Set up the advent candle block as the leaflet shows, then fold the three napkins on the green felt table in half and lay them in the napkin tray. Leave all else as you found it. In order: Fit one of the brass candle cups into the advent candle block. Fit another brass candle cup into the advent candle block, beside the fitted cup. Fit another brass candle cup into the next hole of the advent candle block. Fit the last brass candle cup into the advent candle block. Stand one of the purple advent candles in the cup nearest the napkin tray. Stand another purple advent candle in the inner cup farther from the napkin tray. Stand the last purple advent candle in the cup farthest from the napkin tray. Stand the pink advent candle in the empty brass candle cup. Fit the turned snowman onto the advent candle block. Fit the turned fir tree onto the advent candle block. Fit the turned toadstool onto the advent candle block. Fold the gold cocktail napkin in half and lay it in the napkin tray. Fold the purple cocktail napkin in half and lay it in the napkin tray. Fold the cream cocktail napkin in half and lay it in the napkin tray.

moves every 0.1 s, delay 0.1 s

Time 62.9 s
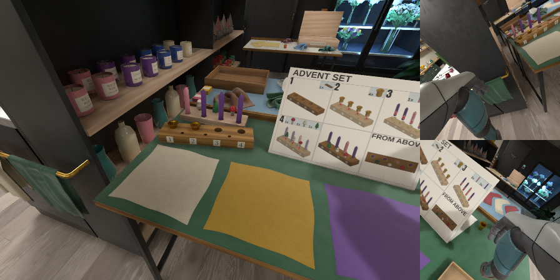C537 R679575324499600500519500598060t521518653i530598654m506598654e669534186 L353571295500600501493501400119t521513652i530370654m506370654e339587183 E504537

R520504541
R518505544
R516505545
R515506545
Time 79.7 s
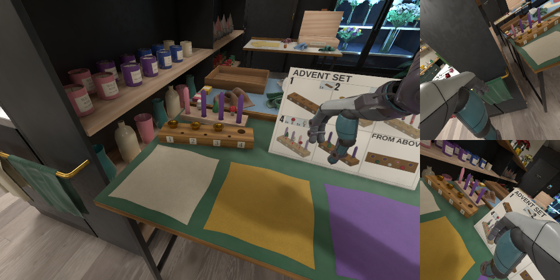C537 R576574338500600501495499600058t521519653i530597654m506597655e664538237 L353571295500600501493501400119t521513652i530370654m506370654e339587182 E504537

R542501480499505500500
R543500481499505500500
R544500481500505500500
R545500482500505500500
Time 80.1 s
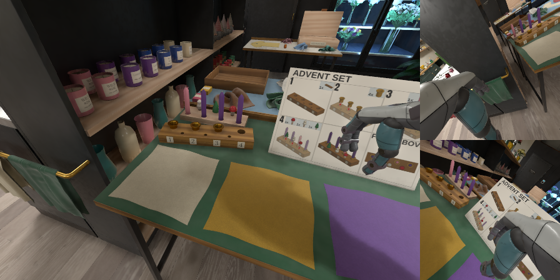C537 R593574330500600500501500600058t521519653i530597654m506597655e669537217 L353571295500600501493501400119t521513652i530370654m506370654e339588182 E504537

R545500483500504500500
R545500485499504500500
R545500487499504500500
R545500489500504499500e499498466
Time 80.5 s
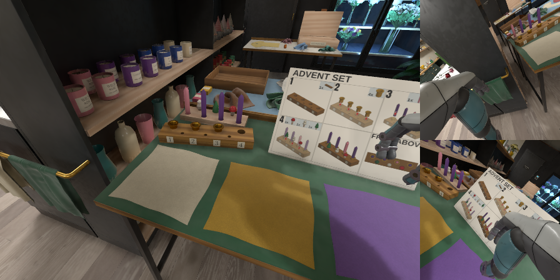C537 R611574322500600500508500600058t521519653i530597654m506597655e670535199 L353571296500600501493501400119t521513652i530370654m506370654e339588183 E504537

R544500490e498501469
R544500492500502500500
R543500494
R543501496500501500500
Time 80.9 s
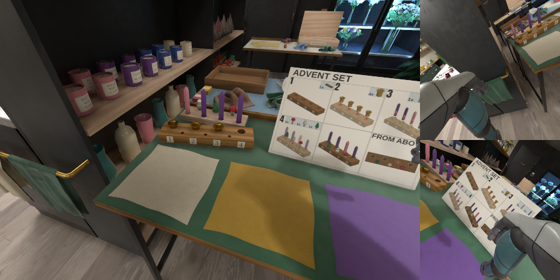C537 R627573318500600500511500599058t521519653i530597654m506597655e669535186 L353571295500600501493501400119t521513652i530370654m506370654e339587183 E504537

R545500498
R547500500
R549501503
R550502506e500502500
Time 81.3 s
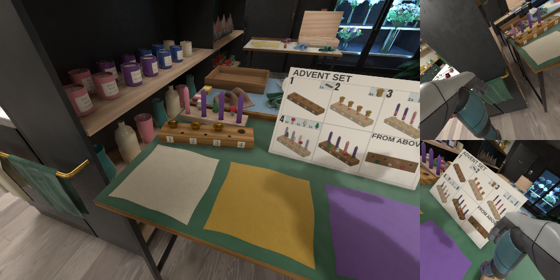C537 R645573317500600500512500599058t521519653i530597654m506597655e668533179 L353571295500600501493501400119t521513652i530370654m506370654e339587183 E504537

R548502511e502505507
R545502515
R538502521
R532505526
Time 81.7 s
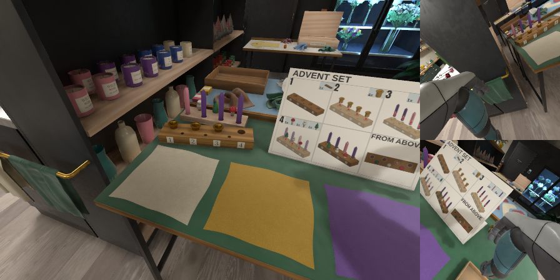C537 R667575321499600500512500599058t521519653i530597654m506597655e668535182 L353571296500600501493501400119t521513652i530370654m506370654e339588183 E504537

R525505535
R521507541500500500500
R516509545500500501500
R511510546501501502500
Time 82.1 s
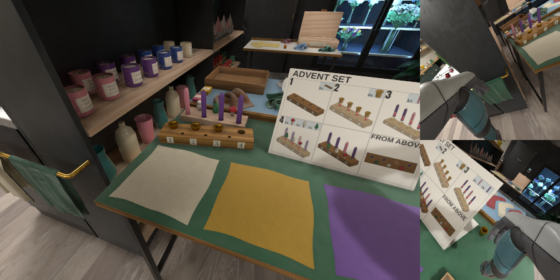C537 R679577333499600500512500599058t521519653i530597654m506597655e670536195 L353571296500600501493501400119t521513652i530370654m506370654e339588183 E504537

R504512544
R499513540501500501500
R493514536
R490514532
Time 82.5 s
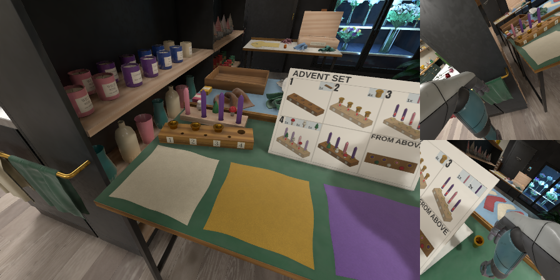C537 R681582351496600500512500599058t521519653i530597654m506597655e669538212 L353571296500600501493501400119t521513652i530370654m506370654e339588182 E504537

R489513525
R490509518501500500500
R494505510
hold
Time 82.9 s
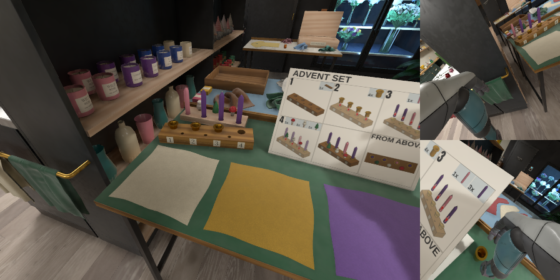C537 R678587361495600500512500599058t521519653i530597654m506597655e668540222 L353571296500600500493500400119t521513652i530370654m506370654e339588182 E504537

hold
hold
hold
R499503501
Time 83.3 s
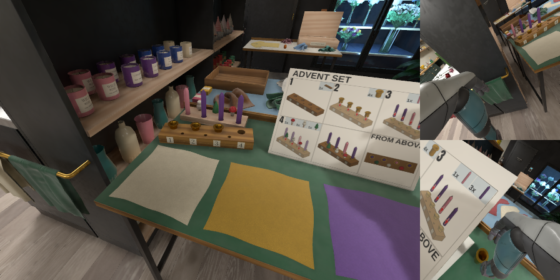C537 R677587362495600501512500599058t521519653i530597654m506597655e668540223 L353571296500600501493501400119t521513652i530370654m506370654e339588182 E504537

R499507501
R498512502500501501500
R497515502m500499500
R498517502
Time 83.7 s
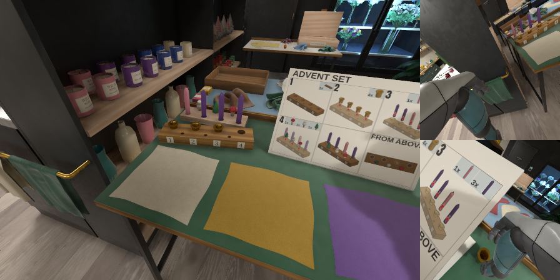C537 R677590363495600501512500599058t521519653i530597654m506597655e668540223 L353571296500600501493501400119t521513652i530370654m506370654e339588182 E504537

R499517501t500501500i500499500
R500517500t500504499i500498500
R500516500t500502500i500499500m500499500
R500513500t500502500i500499500
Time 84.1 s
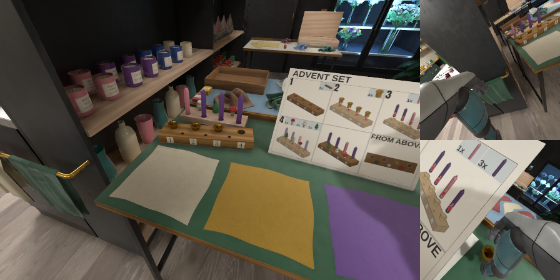C537 R676597363495600501513500599055t521521653i530596654m506596655e668542224 L353571296500600501493501400119t521513652i530370654m506370654e339588182 E504537

R500509500t500499500
hold
R500501500
hold
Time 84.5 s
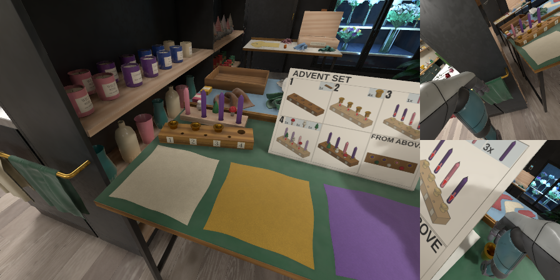C537 R676601363495600501513500599055t521521653i530595654m506596655e668543224 L353571296500600501493501400119t521513652i530370654m506370654e339588182 E504537

hold
Rt500503500i500497500m500496500
Rt500507500i500494500m500493500
Rt500510500i500491500m500490500
Rt500511500i500489500m500489500
Rt500510500i500489500m500489500
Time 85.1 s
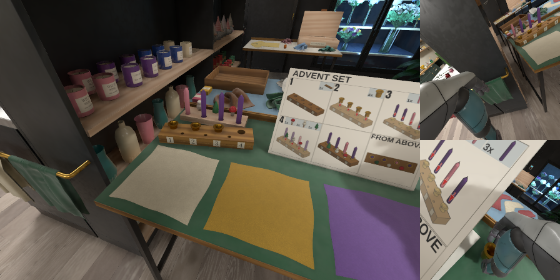C537 R676601363495600501513500599042t521527653i530589654m506589655e668543224 L353571296500600501493501400119t521513652i530370654m506370654e339588182 E504537

Rt500509500i500496500m500495500
Rt500502499m500499499
Rt501510497i500494498m500497498
Rt502519494i500487496m501493497
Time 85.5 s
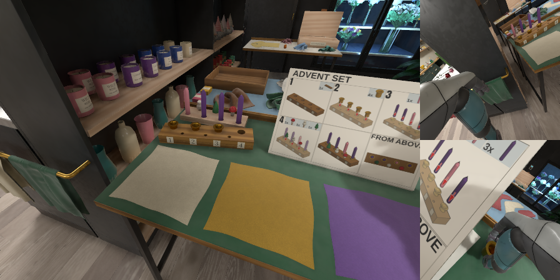C537 R676601363495600501513500599028t521534654i530583655m505582655e668543224 L353571296500600501493501400119t521513652i530370654m506370654e339588182 E504537

Rt502521493i500486495m501492497
Rt501520494i499485496m501491497
Ri499486496m500491497
hold
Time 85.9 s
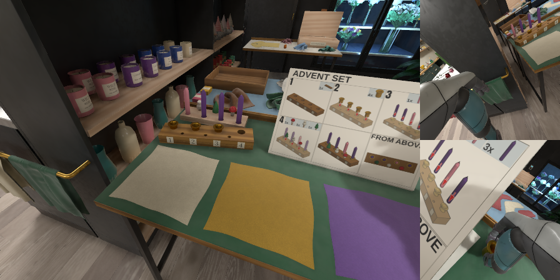C537 R676601363495600501513500599021t522538652i530579653m506580654e668543224 L353571296500600501493501400119t521513652i530370654m506370654e339588182 E504537

hold
R501488500i500487496
R502476499
R504466497t501518495
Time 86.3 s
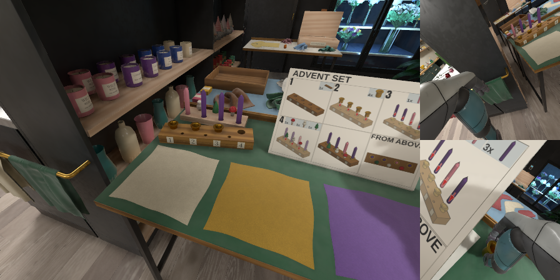C537 R676600363494600501513500599020t522538652i530578654m505579654e668542224 L353571296500600501493501400119t521513652i530370654m506370654e339588182 E504537

R506465491
R511466477499499499500
R514469463t501518495i499489497m501493498
R511474454499500498500
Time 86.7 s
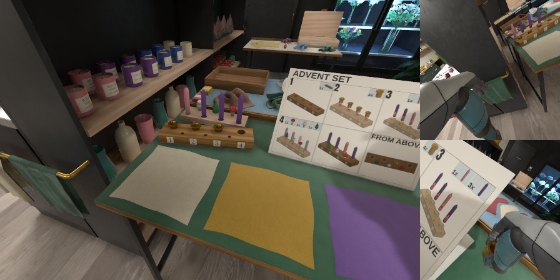C537 R679586359495600501512500599020t522538652i530578654m505579654e668540220 L353572296500600500493500400119t521513652i530370654m506370654e339588182 E504537

R504480451500500498500t501517495
R494484450500500498500t501516495
R487488449499500498500e501495450
R480491451t501515496i500489497e498499453 Le499501502
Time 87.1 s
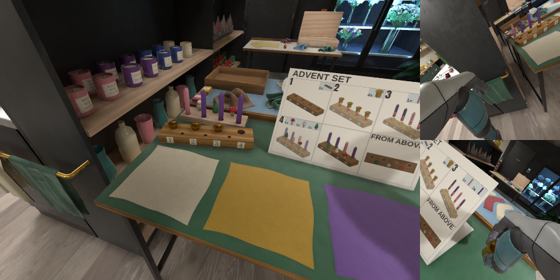C537 R681577340498600501512499599021t522538652i530578654m506579654e670536201 L353571296500600501493501400119t521513652i530370654m506370654e339588182 E504537

R475495456
R467496465
R459501473499499500500i499490497m500494498
R450500482t501515496i499491497
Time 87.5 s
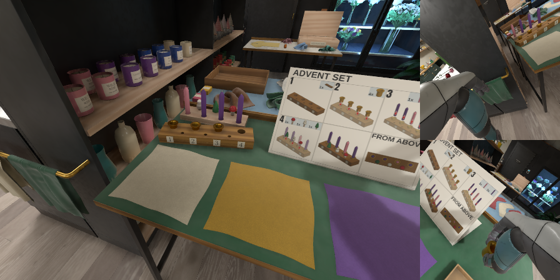C537 R671573322500600501513499599021t522537652i530578654m506579654e668535183 L353571295500600501493501400119t521513652i530370654m506370654e339587183 E504537

R445500489
R443500494499500501500t501514496
R443501498e502503510
R446500502
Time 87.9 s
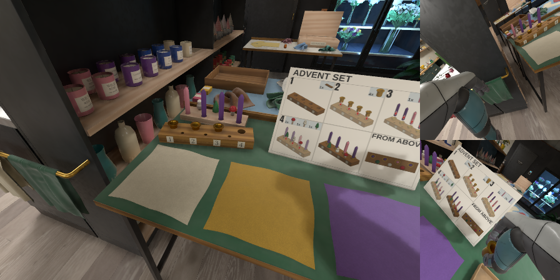C537 R650573317501600500512500599021t522537652i530578654m506579654e668533179 L353571295500600501493501400119t521513652i530370654m506370654e339587183 E504537

R449500505
R450500506500498501500
R449500508500497501500
R449500510500496500500
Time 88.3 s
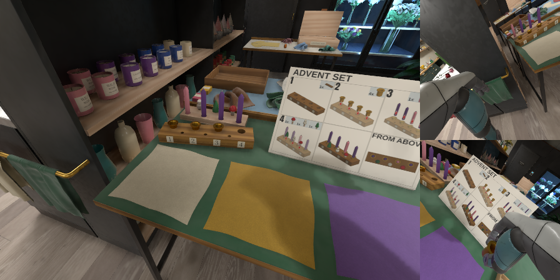C537 R628573318500600500511500599021t522537652i530578654m506579654e669534187 L353570295500600501493501400119t521513652i530370654m506370654e339587183 E504537

R449499513500494500500
R448500515499493500500
R448500516499493501500
R448500518500492501500e497502550
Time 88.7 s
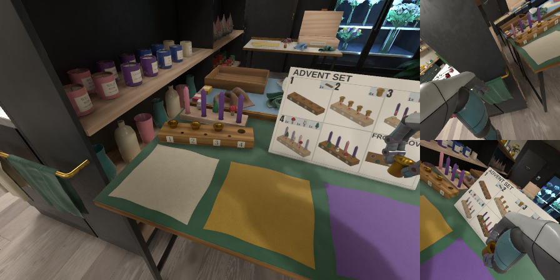C537 R608573323501600500504500600021t522537652i530578654m506579654e670536202 L353570295500600501493500400119t521513652i530370654m506370654e339587183 E504537

R450500520500492500500e495500550
R451499523501492500500
R452500524500492501500
R454500526500492501500
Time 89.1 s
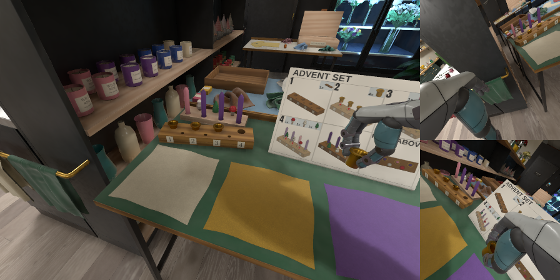C537 R587574332500600500493500600021t522537652i530578654m506579654e668537223 L353571295500600500493500400119t521513652i530370654m506370654e339587183 E504537

R456500527500492500500
R457500529501492500500e482500550
R457500530501491500500
R457500531501491500500
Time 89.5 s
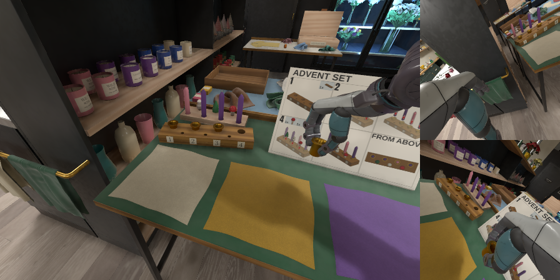C537 R571574341500600499483501599021t522537652i530578654m506579654e662538245 L353571295500600500493500400119t521513652i530370654m506370654e339587183 E504537

R457501532500491500500
R458501533500491500500e474502546
R459501533500492501500e471500544
R460501532501492500500e472501540
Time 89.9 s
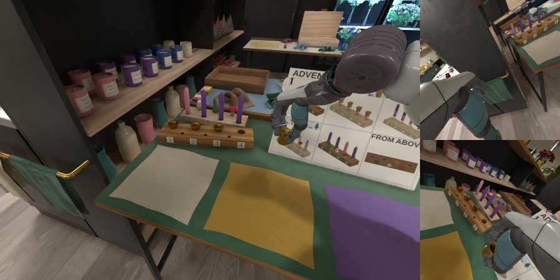C537 R552574356500600499469501595021t522537652i530578654m506579654e652539265 L353571295500600500493500400119t521513652i530370654m506370654e339587182 E504537

R461501533502493500500e470501538
R465505536505494499500e470503535
R470506541508495497500e473504530
R478512543509496496500e476507525
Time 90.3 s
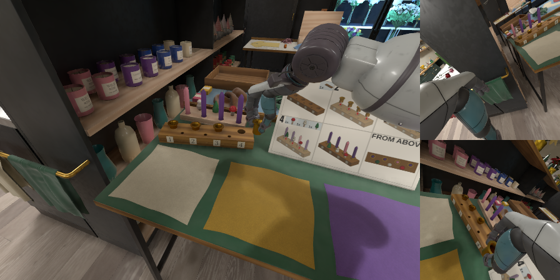C537 R536575370501600501460500592021t522537652i530578654m506579654e640539281 L353571295500600501493501400119t521513652i530370654m506370654e339587183 E504537

R485516543509497496500e478509521
R493522537e484511514
R499526528
R503526520502500500500
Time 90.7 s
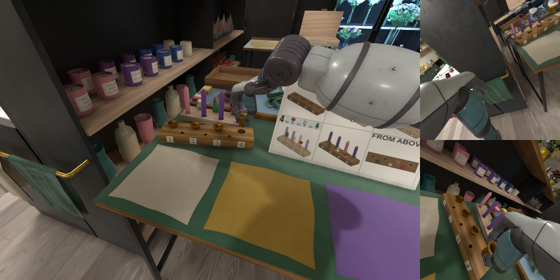C537 R529581387506599510456493589021t522537652i530578654m506579654e630542291 L353571295500600501493501400119t521513652i530370654m506370654e339587183 E504537

R504522513
R503513506
R502504502
hold
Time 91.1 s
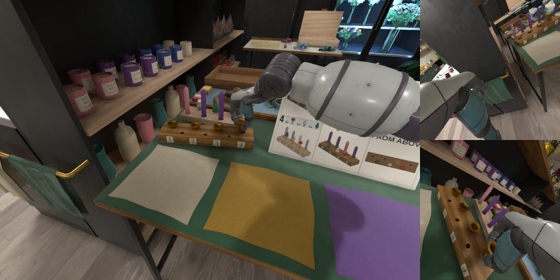C537 R530590393506599512456492589021t522537652i530578654m506579654e628547292 L353571295500600501493501400119t521513652i530370654m506370654e339587182 E504537

hold
R501501500
R501503500
R501503500
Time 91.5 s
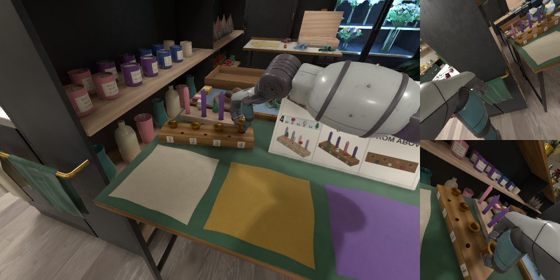C537 R530590394506599512456492589021t522537652i530578654m506579654e628547292 L353571295500600501493501400119t521513652i530370654m506370654e339587183 E504537

R501503500
Rt500514496m501493497
hold
hold
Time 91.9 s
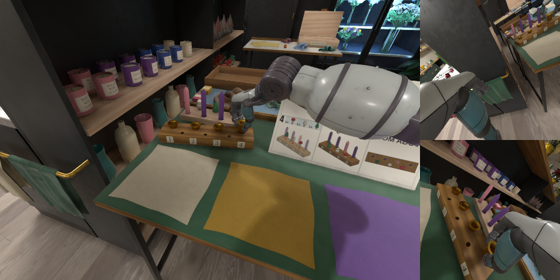C537 R531591394506599512456492589021t522537652i530578654m506579654e628548292 L353571295500600501493501400119t521513652i530370654m506370654e339587183 E504537

R500500500
R500502500
R500503500
R500504500t501515496i499490497
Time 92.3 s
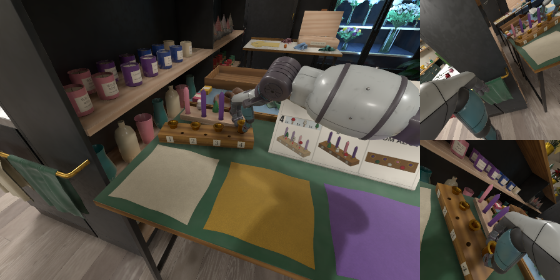C537 R531592394506599512456492589021t521537652i530578654m506579654e628548292 L353571295500600501493501400119t521513652i530370654m506370654e339587183 E504537

R500504500
R500505499
R500504499
hold
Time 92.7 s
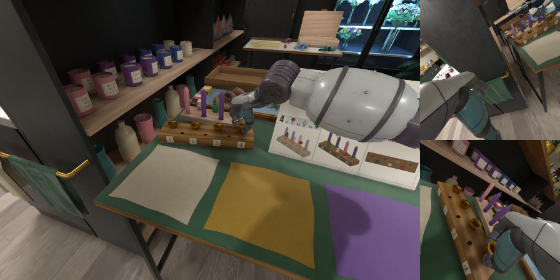C537 R531594394506599512456492589021t521537652i529578654m506579654e628549292 L353571295500600501493501400119t521513652i530370654m506370654e339587183 E504537

R500501500
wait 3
Rt500508498i500495499m500496499
R500499499t499500500i500499500m500499500
Rt500499500i500501500m500501500
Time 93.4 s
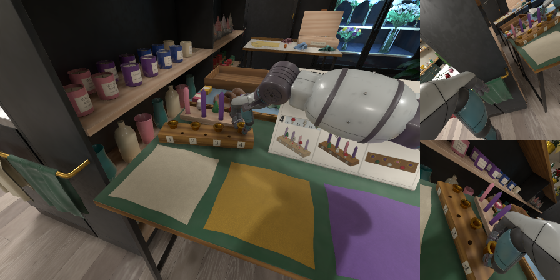C537 R531594394506599512456492589022t521537652i530578654m506579654e628549292 L353571295500600501493501400119t521513652i530370654m506370654e339587183 E504537

R500499500
Rt501500500i500501500m500501500
Rt500499500m500501500
Rt500495500i500505500m500505500
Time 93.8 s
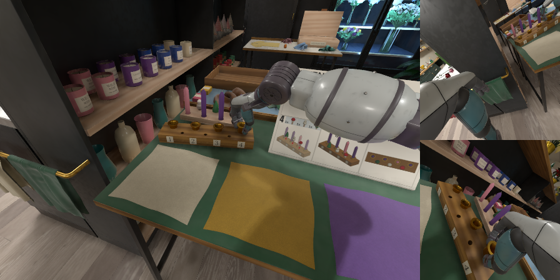C537 R531594394506599512456492589025t522535653i530580654m506581654e628549292 L353571295500600501493501400119t521513652i530370654m506370654e339587183 E504537

Rt500489500i500511500m500511499
Rt500484500i500513500m500512499
Rt500486500m500511500
Rt500495501m500505501
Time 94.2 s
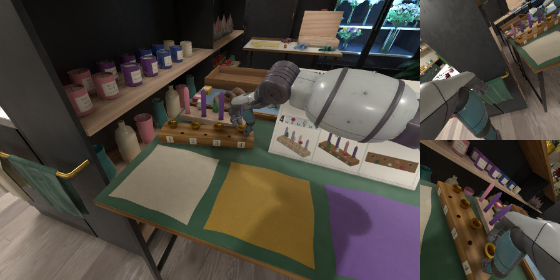C537 R531594394506599512456492589045t521525653i530590654m506591654e628549292 L353571295500600501493501400119t521513652i530370654m506370654e339587183 E504537

Rt500501501m500501501
Rt500504500
hold
hold
R500491500e500492501
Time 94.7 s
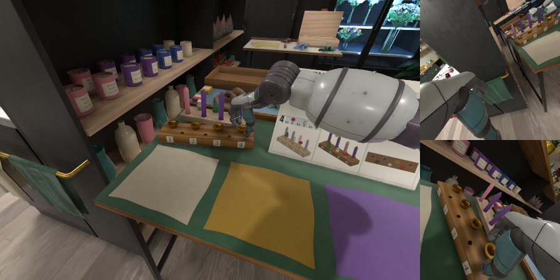C537 R531594394506599512456492589053t521522653i530594654m506595655e628549292 L353571295500600501493501400119t521513652i530370654m506370654e339587183 E504537

R500480500
R500468500
R500464499499501500500t500501501i500499501m500498500
R500455503496504502500t500502500i500499500m500499500e493477507
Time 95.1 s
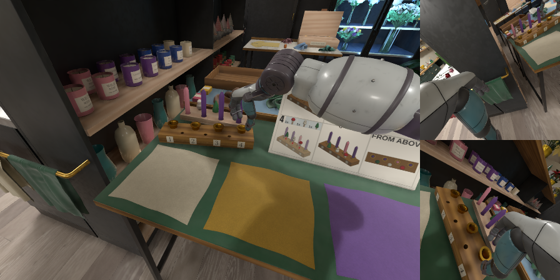C537 R531585394506599512456492589052t521522653i530594654m506595655e628546292 L353571295500600501493501400119t521513652i530370654m506370654e339587183 E504537

R500452506492507504500t500506500i500497500m500498500e489474510
R500455511492509505500t500501500i500499500e487475511
R500465516493511504500
R501475529496512502500
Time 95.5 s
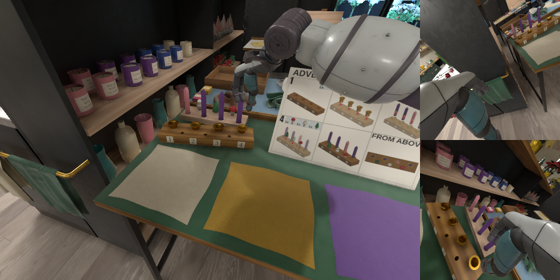C537 R531567396501600503465498594047t522525653i530592655m506593655e625536295 L353571295500600501493501400119t521513652i530370654m506370654e339587183 E504537

R500484541498510501500
R500494543500507500500
R499502538e476496515
R500507528
